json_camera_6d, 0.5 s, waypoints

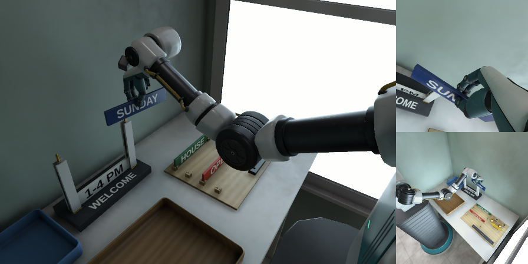R -179 -89 824, -3 82 58, -74 -41 53, 1, tips 16 40 123, 25 56 124, 7 56 125, -9 40 61, -20 38 54. Base. Camera 698, 3 -81 -58
{"arm": {"position": [-0.179, -0.089, 0.824], "rotation": [-0.672, 0.409, -0.617, -0.740, -0.408, 0.534], "gripper": 0.001, "thumb": [0.016, 0.040, 0.123], "index": [0.025, 0.056, 0.124], "middle": [0.007, 0.056, 0.125], "ring": [-0.009, 0.040, 0.061], "little": [-0.020, 0.038, 0.054]}, "base": [0.000, 0.000, 0.000]}

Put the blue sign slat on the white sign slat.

{"arm": {"position": [-0.210, -0.092, 0.821], "rotation": [-0.680, 0.406, -0.610, -0.732, -0.420, 0.537], "gripper": 0.000, "thumb": [0.021, 0.078, 0.100], "index": [0.020, 0.037, 0.115], "middle": [0.004, 0.036, 0.112], "ring": [-0.010, 0.040, 0.060], "little": [-0.020, 0.039, 0.054]}, "base": [0.000, 0.000, 0.000]}
